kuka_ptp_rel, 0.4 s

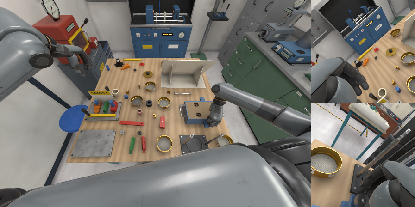R joints -1 73 -23 105 94 -97 -133, 318 -422 959, 0 1 -100, -88 47 0, 25, tips 17 26 123, 25 66 124, 6 67 125, -13 40 66. L joints 38 74 -22 129 67 -79 41, 547 217 1285, 1 0 -100, -97 26 -1, 26, tips 16 -25 124, 25 -68 124, 6 -68 125, -13 -40 67. Torso joints 845. Base. Head -11 57. Camera 120 -12 1587, 54 -11 -84, -20 -98 0

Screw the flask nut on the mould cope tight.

R: PTP_REL {A1 -14.86, A2 2.06, A3 13.78, A4 -0.36, A5 12.78, A6 18.98, A7 25.45}
R: GRIP(6.1)
R: SET_thumb({thumb_x 1.8, thumb_y 17.9, thumb_z -5.0})
R: SET_index({index_x -1.1, index_y -7.0, index_z -2.1})
R: SET_middle({middle_x 0.0, middle_y -9.4, middle_z -3.1})
R: SET_ring({ring_x 0.0, ring_y 0.0, ring_z -3.6})
L: PTP_REL {A1 -0.51, A2 0.14, A3 0.17, A4 -0.22, A5 0.01, A6 0.46, A7 -0.35}
L: GRIP(26.4)
SET_torso({t1 1.3})
